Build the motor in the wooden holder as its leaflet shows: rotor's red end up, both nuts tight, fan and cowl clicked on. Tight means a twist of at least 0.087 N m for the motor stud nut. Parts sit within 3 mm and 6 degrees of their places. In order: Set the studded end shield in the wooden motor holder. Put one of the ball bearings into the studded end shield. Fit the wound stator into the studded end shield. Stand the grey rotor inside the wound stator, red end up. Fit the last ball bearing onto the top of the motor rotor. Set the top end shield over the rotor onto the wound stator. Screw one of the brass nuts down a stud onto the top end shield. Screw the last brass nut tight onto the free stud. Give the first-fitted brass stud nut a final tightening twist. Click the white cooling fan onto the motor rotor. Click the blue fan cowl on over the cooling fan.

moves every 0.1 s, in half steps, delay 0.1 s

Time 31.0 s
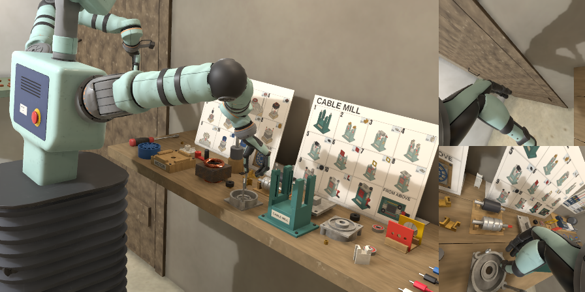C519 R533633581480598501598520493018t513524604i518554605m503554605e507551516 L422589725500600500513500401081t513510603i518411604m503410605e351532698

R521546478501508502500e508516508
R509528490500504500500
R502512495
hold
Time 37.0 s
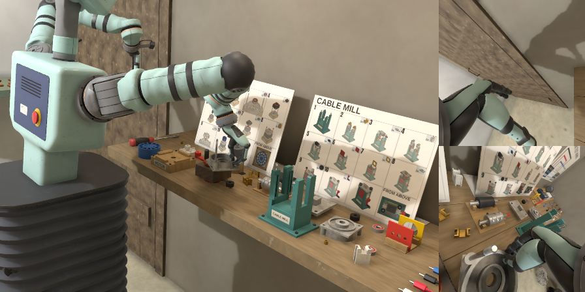C519 R518627595484598510583519448000t513533604i518543605m505544605e512550533 L422589725500600500513500401081t513510603i518411604m503410605e351532698

R436488549499538503500e504502581
R437488551501538502500e500510582
R439492550500538500500e497516581
R438494548498538501500e492514579
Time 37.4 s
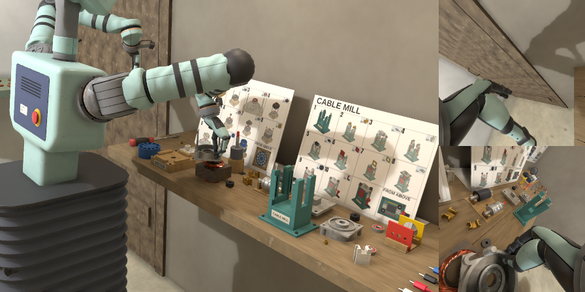C519 R504625607487598514565519426000t513533604i518543605m505544605e514550551 L422589725500600500513500401081t513510603i518411604m503410605e351533698

R438496548499536503500e490518574
R438496548501536502500e488522568
R438498548501538502500e485528567
R438500548500538500500e482536566
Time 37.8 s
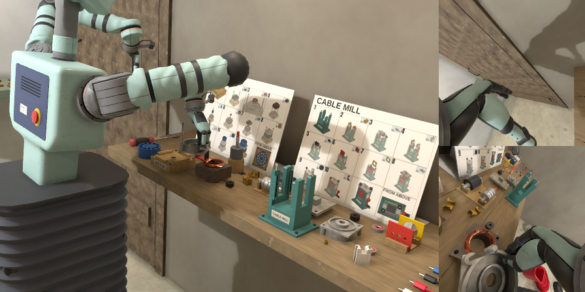C519 R491625618492598515541518410000t513533604i518543605m505544605e511554568 L422589725500600500513500401081t513510603i518411604m503410605e351532698

R438504548500536500500e478538566
R440504547501536502500
R440508547501538502500
R441514546501538502500
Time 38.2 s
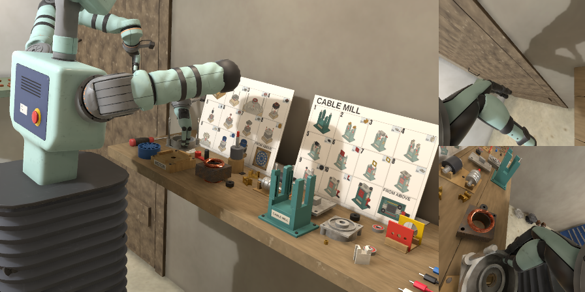C519 R477627630496599516514516402000t513533604i518543605m505544605e507561583 L422589725500600500513500401081t513510603i518411604m503410605e351532698

R447524540503532501500
R459530532503524501500
R478530516503514501500
R494526502
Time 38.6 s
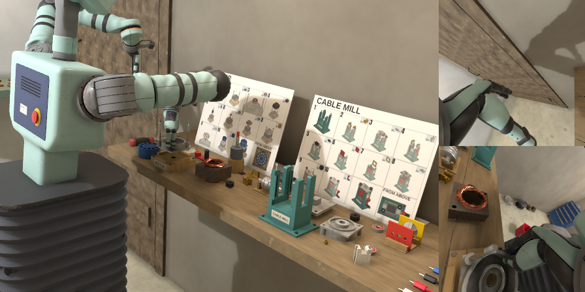C519 R467633639499599516492516402000t513533604i518543605m505544605e501570593 L422589725500600500513500401081t513510603i518411604m503410605e351532698

R501514497
hold
hold
R500496496t506534478
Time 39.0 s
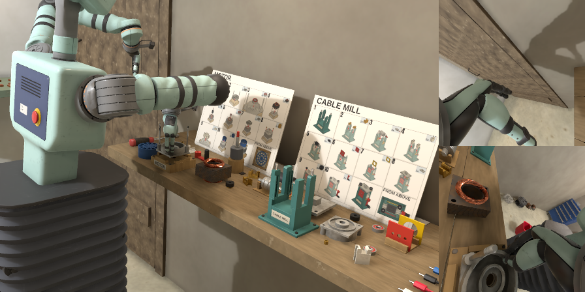C519 R467636639499599517491516402000t513533604i518543605m505544605e500574594 L422589725500600500513500401081t513510603i518411604m503410605e351532698

hold
R501498497500500500500
R503500497497498499500
R503502497
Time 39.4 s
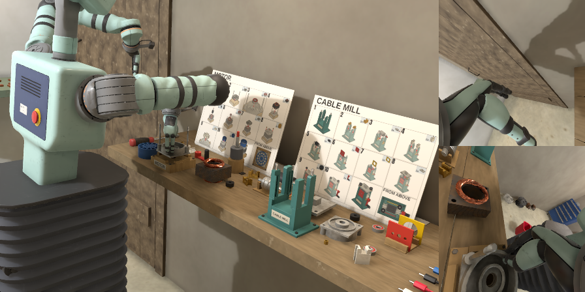C519 R467637639499599516491516402000t513533604i518543605m505544605e500574593 L422589725500600500513500401081t513510603i518411604m503410605e351532698

R501506497
R498512496
R498514496
R501510497
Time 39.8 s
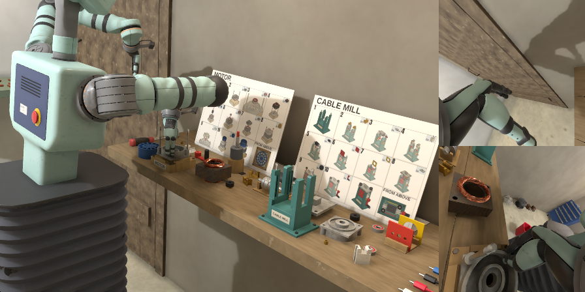C519 R467640639499599515492515401000t513533604i518543605m505544605e500575594 L422589725500600500513500401081t513510603i518411604m503410605e351532698

R501506497
R498502496
hold
hold
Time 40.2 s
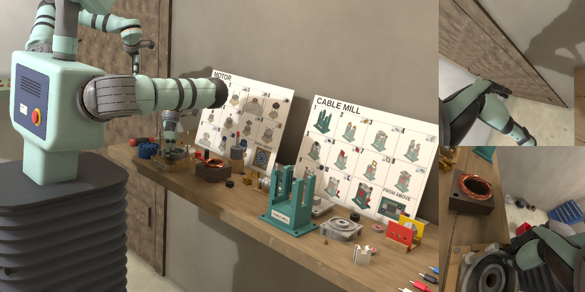C519 R467641639500599515492515401000t513533604i518543605m505544605e499576594 L422589725500600500513500401081t513510603i518411604m503410605e351532698

hold
R501498497t503519492i499487494m500494497
Rt500501500i500499500m500499500
Rt500499500i500501500m500501500
Rt500499500i500501500m500502500
Rt500499499i500502499m500502499
Rt500498500i500502500m500503500
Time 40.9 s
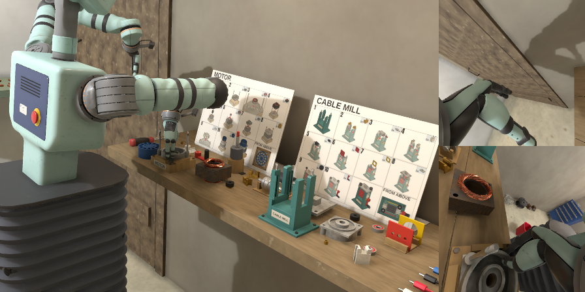C519 R467641639500599515492515402002t513531604i518545606m505545605e500576594 L422589725500600500513500401081t513510603i518411604m503410605e351532698

Rt500493500i500509500m500508500
Rm499508500
Rt500496500i500506500m499506500
hold
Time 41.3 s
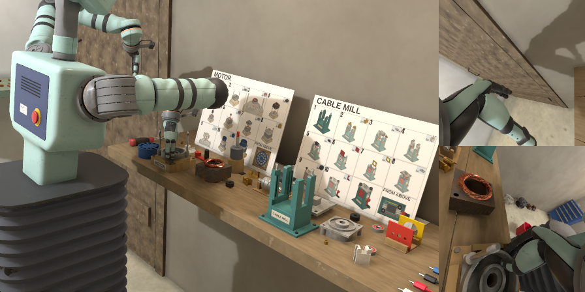C519 R467641639499599515492515402013t513526604i517552605m505552605e500576594 L422589725500600500513500401081t513510603i518411604m503410605e351532698

R499494498
R499488498t500498501
R498478496t500499501
R498466496
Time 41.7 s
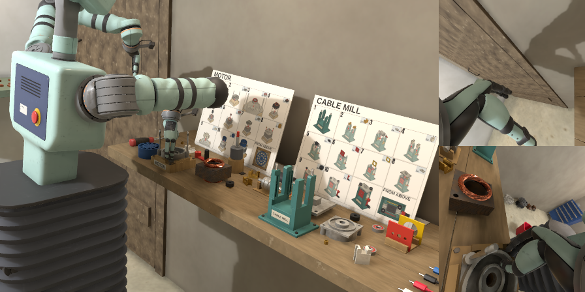C519 R467640639500599515492515402017t513525604i517554605m504554605e500576594 L422589725500600500513500401081t513510603i518411604m503410605e351532698

R501466497
R501474497
R499484498
R499492498
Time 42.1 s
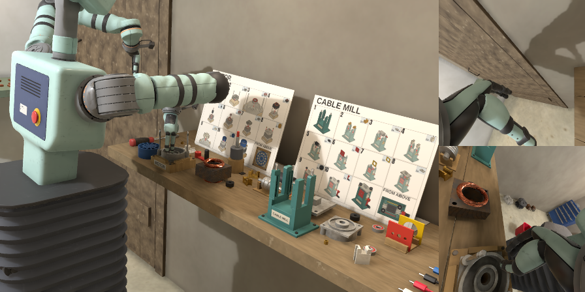C519 R467634639499599516492515402018t513524605i517554605m504554605e500571594 L422589725500600500513500401081t513510603i518411604m503410605e351532698

hold
hold
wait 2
R501498493
hold
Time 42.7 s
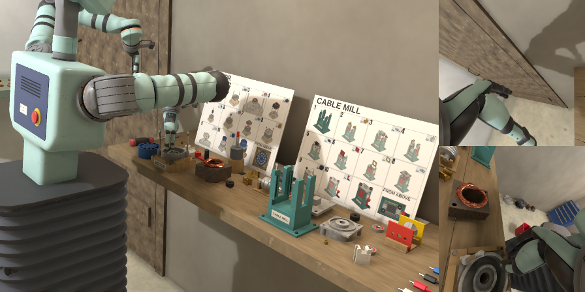C519 R467634639499599515492515402018t513524605i517554605m504554605e500571594 L422589725500600500513500401081t513510603i518411604m503410605e351532698

hold
hold
R512494493500498500500t500495500i500505500m500505501
R526492485500496500500t500489500i500511500m500511501
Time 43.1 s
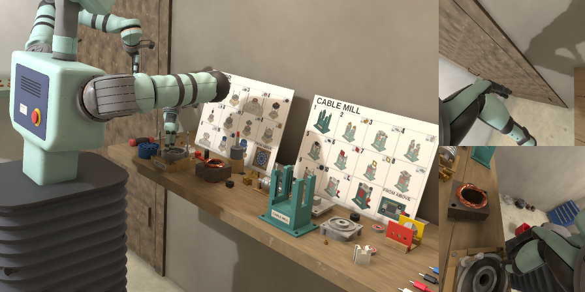C519 R468634638499599515492515401018t513524605i517554605m504554605e500571593 L422589725500600500513500401081t513510603i518411604m503410605e351532698

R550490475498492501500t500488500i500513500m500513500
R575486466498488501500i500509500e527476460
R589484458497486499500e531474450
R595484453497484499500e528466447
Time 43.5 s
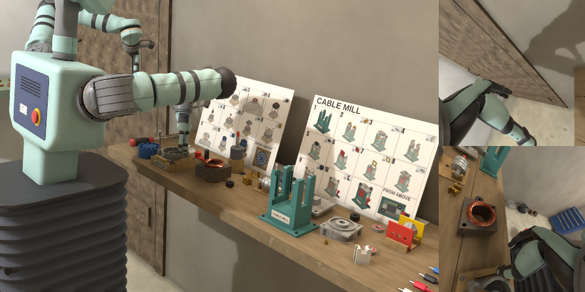C519 R481632632498599514499514401042t512513605i518567605m504567605e505567587 L422589725500600500513500401081t513510603i518411604m503410605e351532698

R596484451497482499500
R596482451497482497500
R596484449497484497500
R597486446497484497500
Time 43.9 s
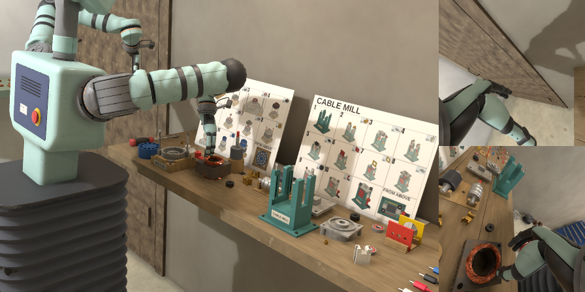C519 R502629622497599512512512401044t512512605i518567605m504568605e510559574 L422589725500600500513500401081t513510603i518411604m503410605e350532698

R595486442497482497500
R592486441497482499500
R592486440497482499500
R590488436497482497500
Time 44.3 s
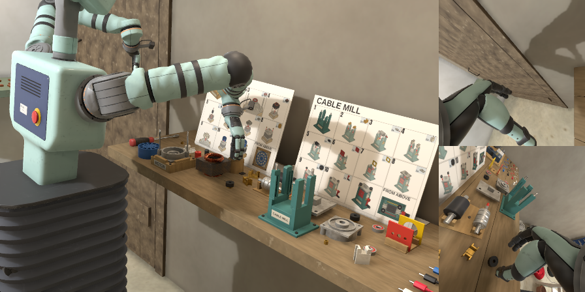C519 R523626609495599510525511404044t512512605i518567605m504568605e513553562 L422589725500600500513500401081t513510603i518411604m503410605e351532698

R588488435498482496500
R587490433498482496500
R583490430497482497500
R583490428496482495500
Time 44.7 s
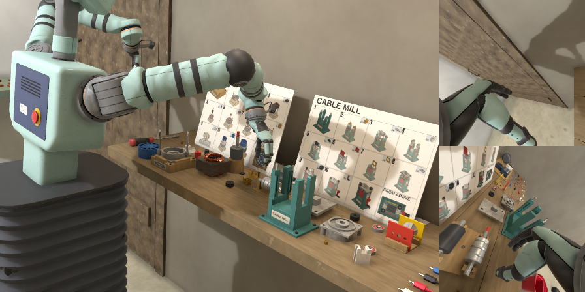C519 R542625595495600508538509408044t513512605i518567605m504568605e514550550 L422589725500600500513500401081t513510603i518411604m503410605e351532698

R582492426497482497500
R578494423498482496500
R575494421498482496500
R574496419498482496500
